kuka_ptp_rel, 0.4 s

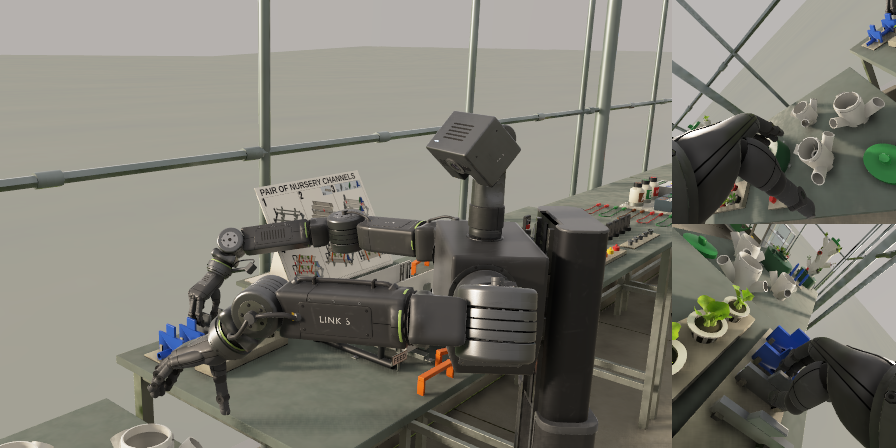R joints 85 43 -96 46 126 -58 -60, 657 -336 886, 0 0 -100, 64 76 0, 18, tips 13 24 104, 20 55 105, 5 55 105, -8 34 56, -18 33 50. L joints -14 109 16 104 110 -41 -2, 521 377 1057, 13 -5 -99, -93 34 -14, 81, tips 13 10 103, 18 -89 104, 3 -90 105, -11 -90 102, -24 -88 86. Torso joints 672. Base. Camera 301 1294 1545, 2 -97 -24, -100 -3 2

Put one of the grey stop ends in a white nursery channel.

R: GRIP(6.3)
R: SET_thumb({thumb_x 0.1, thumb_y 2.9, thumb_z 0.0})
R: SET_index({index_x 0.0, index_y -4.3, index_z 0.1})
R: SET_middle({middle_x 0.0, middle_y -4.2, middle_z 0.1})
